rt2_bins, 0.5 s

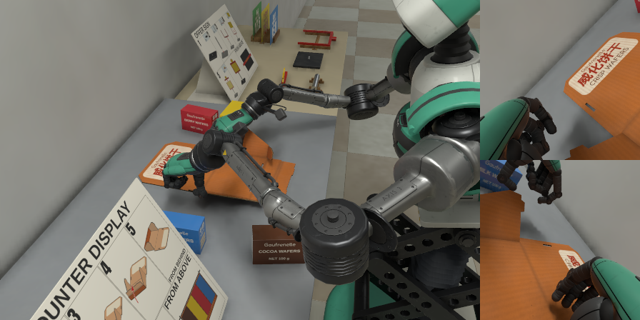R 570 -65 23, 21 17 -96, 74 62 27, 27, tips 15 26 124, 21 68 125, 4 69 125, -12 68 121, -28 71 109. L 601 147 55, 10 -7 -99, -94 31 -12, 29, tips 13 -16 107, 16 -77 108, 6 -44 74, -10 -41 66, -21 -39 60. Base. Camera 271 911 683, 21 -81 -55, -97 -24 -1

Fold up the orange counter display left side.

0 128 128 128 128 128 128 153 128 127 128 128 128 128 128 128 128 128 128 128 128 128 128 125 86 149 105 132 106 178 129 127 128 128 128 128 128 128 128 128 128 128 128 128 128 128 128 128
